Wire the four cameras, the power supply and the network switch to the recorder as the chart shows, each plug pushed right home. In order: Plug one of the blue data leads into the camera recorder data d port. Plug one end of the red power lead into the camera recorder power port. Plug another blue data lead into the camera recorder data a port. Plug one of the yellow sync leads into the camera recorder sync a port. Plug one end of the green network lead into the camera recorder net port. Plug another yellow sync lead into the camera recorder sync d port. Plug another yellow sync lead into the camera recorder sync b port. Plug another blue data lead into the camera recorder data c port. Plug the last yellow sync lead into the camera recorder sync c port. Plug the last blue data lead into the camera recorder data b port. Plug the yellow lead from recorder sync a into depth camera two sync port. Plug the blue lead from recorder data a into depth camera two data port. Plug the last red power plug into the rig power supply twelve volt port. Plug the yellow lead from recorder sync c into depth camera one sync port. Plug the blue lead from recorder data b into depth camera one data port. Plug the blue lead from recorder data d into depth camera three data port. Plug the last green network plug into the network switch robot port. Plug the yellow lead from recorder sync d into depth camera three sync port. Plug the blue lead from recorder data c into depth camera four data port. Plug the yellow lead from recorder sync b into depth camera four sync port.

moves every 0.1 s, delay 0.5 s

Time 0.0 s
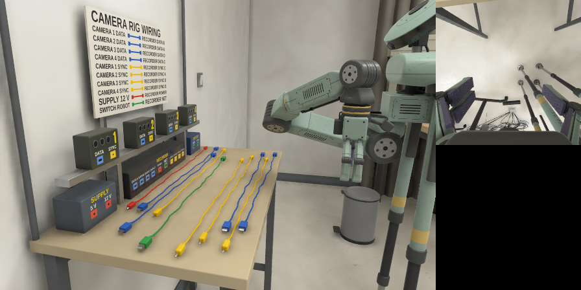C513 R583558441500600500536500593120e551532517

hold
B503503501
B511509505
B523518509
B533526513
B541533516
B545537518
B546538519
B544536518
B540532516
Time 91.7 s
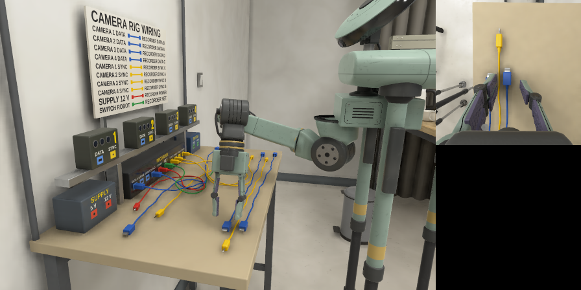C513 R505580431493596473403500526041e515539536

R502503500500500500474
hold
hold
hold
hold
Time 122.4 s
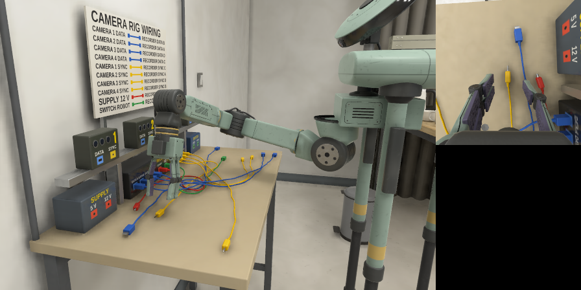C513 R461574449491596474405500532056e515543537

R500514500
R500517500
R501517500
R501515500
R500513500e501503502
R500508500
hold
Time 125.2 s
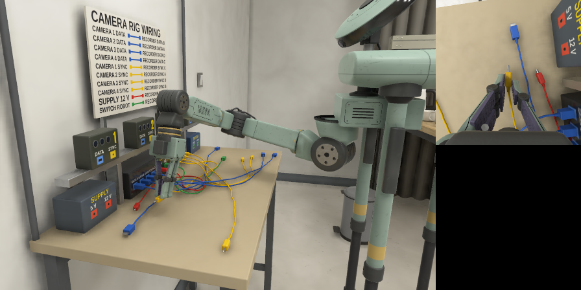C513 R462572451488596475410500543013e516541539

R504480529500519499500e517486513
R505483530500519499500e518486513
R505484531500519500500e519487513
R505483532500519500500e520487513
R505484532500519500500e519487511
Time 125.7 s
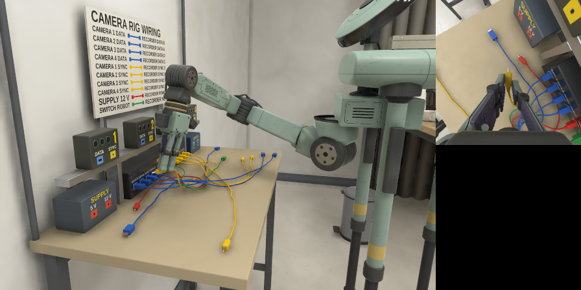C513 R462557461480596481430499572013e522529542

R505484532501520500500e519487509
R504486531501519500500e517489507
R501488530500519499500e516489506
R497492529500519499500
R494498527501519500500
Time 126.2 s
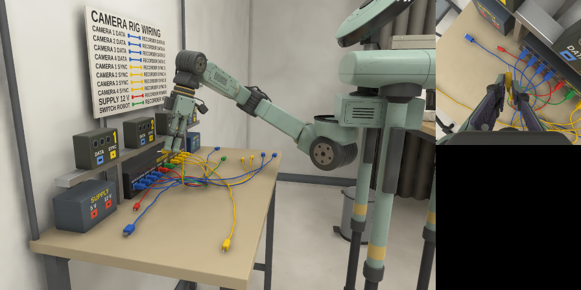C513 R465547477475596488460500592013e532522550

R487506523501519500500
R482511519500518500500
R481512514500515500500
R486510509500511501500
R493506504
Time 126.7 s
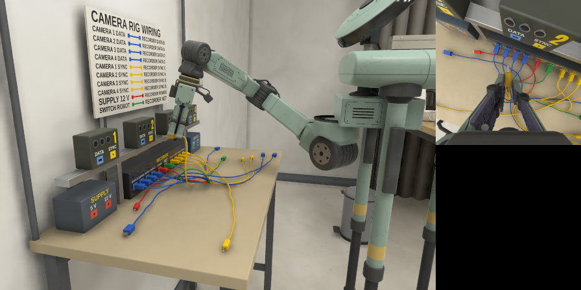C513 R466540493473596498495500600013e541516554

hold
R500500500500500500500
hold
hold
hold
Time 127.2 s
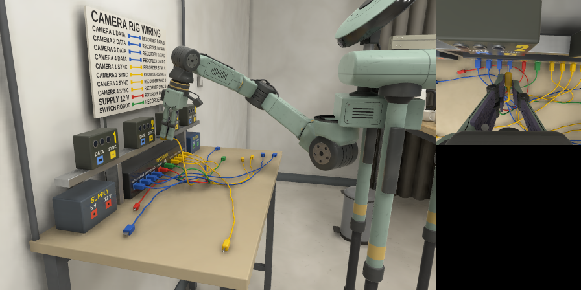C513 R458545503474596506524500597013e540516553

hold
R497500501500500499500e499496497
R493500502
R492499503
R492500503
R492500502
R492500502
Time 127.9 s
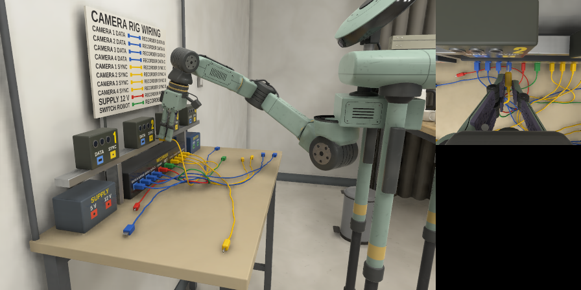C513 R457545503473596507526500597013e540517553

R492500502
R490500503
R489500503
R490500503
R491501502
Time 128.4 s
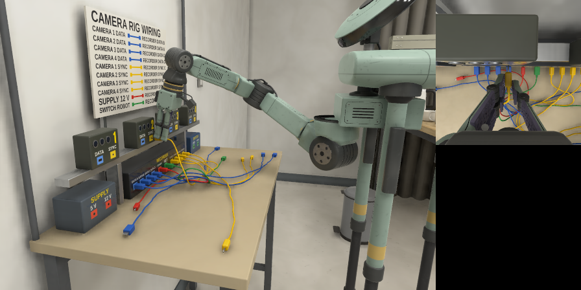C513 R453545504474596507526500597013e538516551

hold
hold
R498501501
R501501500
hold
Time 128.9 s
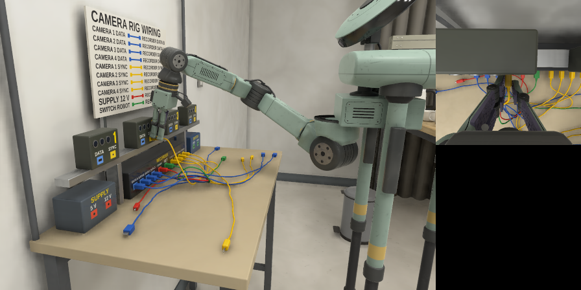C513 R450545505476597507526500597013e535517549

R501500500
hold
hold
R501500500500500499515
R501500500500500499509
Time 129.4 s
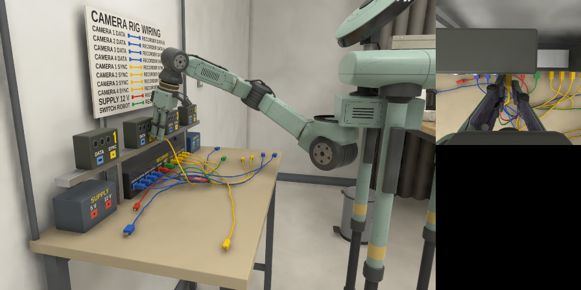C513 R450545505474596507526500597013e535517549

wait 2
R502495499
R505486498
R510479492500496500534e505488496
R513479481500491500500
R514484473500486500500
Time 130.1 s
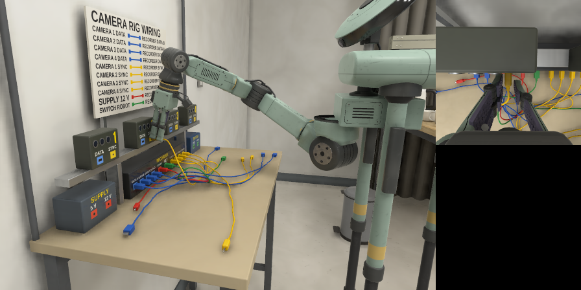C513 R450545505475596507526500597022e536517549

R512491468500483500500
R509498468500482500500
R506503468500482500500e492503495
R502506468499482500500e490504493
R499508469499482500500
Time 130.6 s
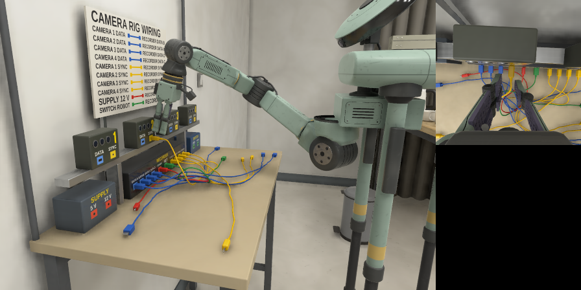C513 R454538501474596505520500598027e537513548

R497511470500482500500
R495514470500482500500
R493516469500482500500
R491517469499482500500e483511487
R491516470499482500500
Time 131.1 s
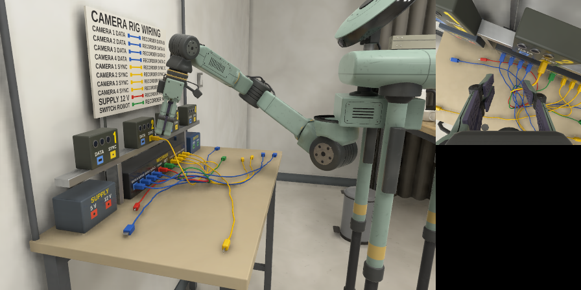C513 R458537484473596497487500599056e533514545

R491516471500482501500
R492517471500482501500
R492517470499482500500
R491516470499482500500e485511482
R491517470500482501500
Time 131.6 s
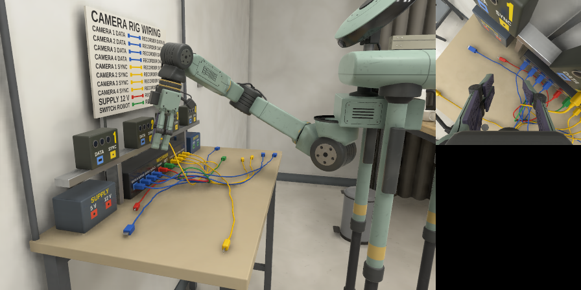C513 R455544467476596488455500589056e524520539

R493518471500483501500
R494519472500483500500
R494520473500482500500
R495521474499482501500
R496524474499482501500e491513484
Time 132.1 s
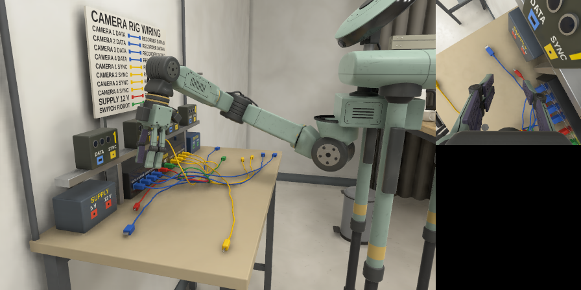C513 R451553451482596480427501569056e514527529

R497525476500482500500
R498522480500485500500
R499517485499489501500
R499510491499493501500
R500504497500497500500
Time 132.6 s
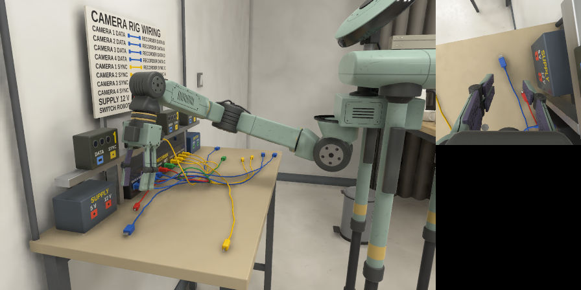C513 R447564436489596475409500541056e507535518

hold
hold
hold
hold
R500506500500498500476
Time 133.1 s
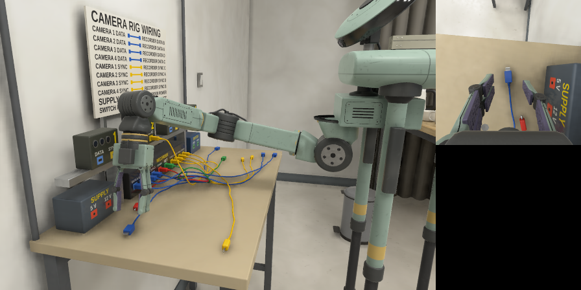C513 R446574427495596473401500517056e504541511

R499513500500495500500
R499517500500495500500
R499517500500497500500
R500516500
R500514500500499500500e500503502
R500508500e500501501
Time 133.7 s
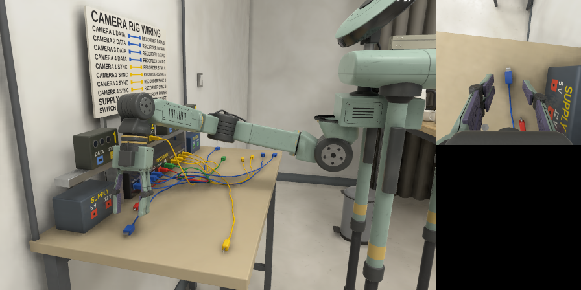C513 R446576427496596473401500514053e503541511

hold
hold
hold
R501500500500500500468
hold
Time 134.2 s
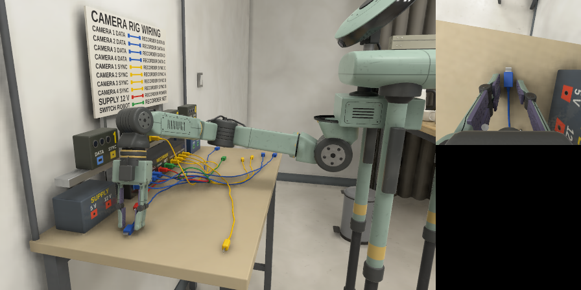C513 R446584427497596473400500510032e503546512

R500500500
hold
hold
hold
hold
hold
